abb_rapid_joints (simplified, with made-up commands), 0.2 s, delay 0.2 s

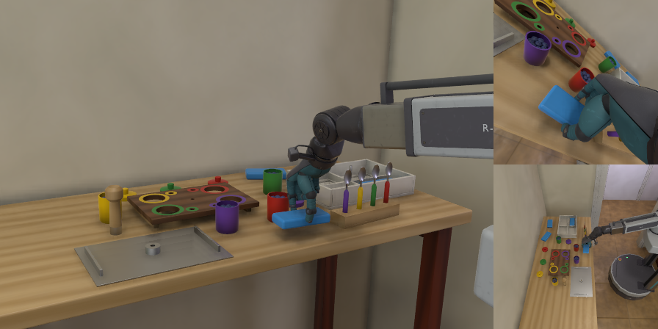R joints -20 80 79 -9 -50 18, 656 213 49, -10 -1 -99, 99 10 -10, 28, tips 15 12 122, 16 78 123, 7 32 79, -8 30 71, -16 30 62. Torso joints 713. Base. Camera -389 681 464, 92 -30 -26, -31 -95 2
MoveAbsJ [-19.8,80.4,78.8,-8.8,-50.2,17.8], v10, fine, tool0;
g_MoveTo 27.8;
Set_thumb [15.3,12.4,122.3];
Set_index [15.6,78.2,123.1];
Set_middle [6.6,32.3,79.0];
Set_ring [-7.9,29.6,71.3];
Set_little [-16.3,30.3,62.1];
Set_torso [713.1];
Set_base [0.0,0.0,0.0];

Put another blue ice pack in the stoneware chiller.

MoveAbsJ [-16.0,89.6,92.4,-5.2,-59.7,10.8], v300, fine, tool0;
g_MoveTo 12.8;
Set_thumb [16.2,28.0,119.4];
Set_index [17.1,59.9,121.0];
Set_middle [6.6,30.8,72.5];
Set_ring [-7.8,28.0,65.0];
Set_little [-16.5,30.9,57.7];
Set_base [0.1,0.0,0.0];
